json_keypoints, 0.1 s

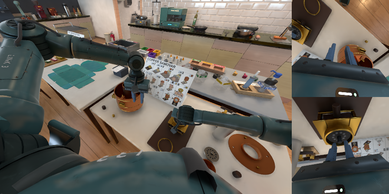R 494 -46 101, 55 -5 -84, 10 100 0, 24. L 419 200 229, -6 -2 -100, -15 99 -1, 30. Base. Head 22 45. Camera 105 30 603, 66 26 -70, 37 -93 0
{"right": {"points": [428.6, -39.5, 201.6, 492.1, -67.9, 101.3, 496.4, -24.2, 101.3]}, "left": {"points": [426.6, 201.9, 349.2, 415.8, 224.4, 229.2, 423.1, 174.9, 229.7]}, "base": [0.0, 0.0, 0.000], "head": [0.381, 0.780]}

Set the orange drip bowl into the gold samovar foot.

{"right": {"points": [419.9, -48.9, 223.8, 478.2, -78.6, 120.7, 484.0, -35.1, 120.8]}, "left": {"points": [426.8, 201.7, 349.2, 416.0, 224.4, 229.2, 423.3, 174.4, 229.7]}}
